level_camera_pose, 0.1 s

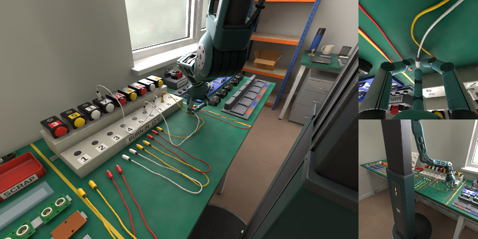R 70 414 672, -15 96 23, -99 -14 -6, 19, tips 0 -18 153, 15 9 152, -15 9 152. Base. Camera 442, 1 58 82, 100 -2 0
R517603418485596523401486494019t500500500i500500500m500500500 B500500500

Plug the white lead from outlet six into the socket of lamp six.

R517605418485596523401486494019
